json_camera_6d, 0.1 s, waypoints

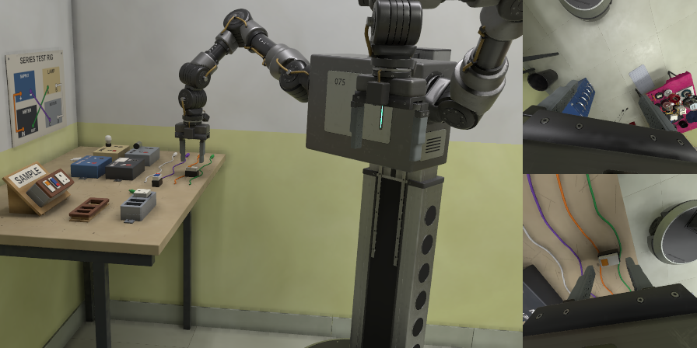R -239 -54 1986, -4 97 25, 98 9 -19, 56. L 212 -46 990, -3 97 25, 69 21 -69, 110. Base. Camera 523, 3 -97 -25
{"right": {"position": [-0.239, -0.054, 1.986], "rotation": [0.204, -0.242, 0.949, 0.978, 0.085, -0.188], "gripper": 0.056}, "left": {"position": [0.212, -0.046, 0.990], "rotation": [0.722, -0.151, 0.675, 0.691, 0.206, -0.693], "gripper": 0.110}, "base": [0.000, 0.000, 0.000]}

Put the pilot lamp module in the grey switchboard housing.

{"right": {"position": [-0.240, -0.026, 1.993], "rotation": [0.204, -0.242, 0.949, 0.978, 0.085, -0.188], "gripper": 0.056}, "left": {"position": [0.212, -0.046, 0.990], "rotation": [0.722, -0.151, 0.675, 0.691, 0.206, -0.693], "gripper": 0.110}, "base": [0.000, 0.000, 0.000]}
